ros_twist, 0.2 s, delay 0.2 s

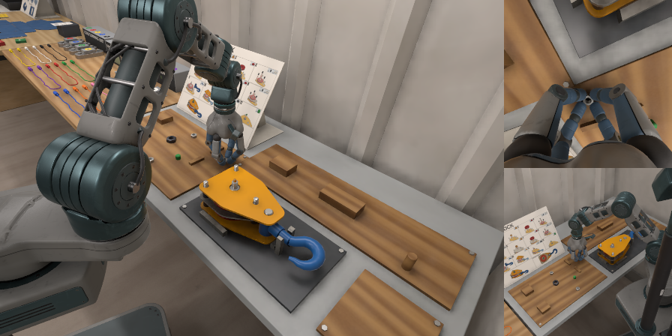R 530 229 18, 1 0 -100, -64 77 0, 16, tips 0 -17 158, 18 0 158, 0 18 158, -18 0 158. Base. Camera 252 -461 540, 38 70 -60, 90 -44 5

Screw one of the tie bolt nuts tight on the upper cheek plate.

twist: {linear: {x: 0.000, y: -0.011, z: 0.076}, angular: {x: 0.00, y: -0.01, z: 0.02}}
gripper: {position: 0.000}
thumb: {thumb_x: 0.000, thumb_y: 0.000, thumb_z: 0.000}
index: {index_x: 0.000, index_y: 0.000, index_z: 0.000}
middle: {middle_x: 0.000, middle_y: 0.000, middle_z: 0.000}
ring: {ring_x: 0.000, ring_y: 0.000, ring_z: 0.000}
cmd_vel: {linear: {x: 0.000, y: 0.000}, angular: {z: 0.00}}
